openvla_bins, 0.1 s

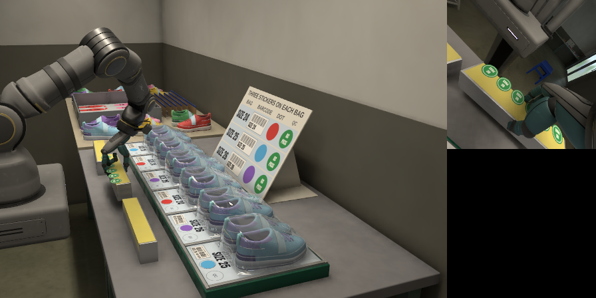R -311 63 1310, 10 94 34, -93 21 -30, 20, tips 12 18 104, 13 64 105, 5 38 52. Base. Camera 505, 1 -95 -30

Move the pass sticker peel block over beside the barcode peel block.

129 132 129 128 128 128 17 128 128 128 128 128 128 128 128 128 128 128 128
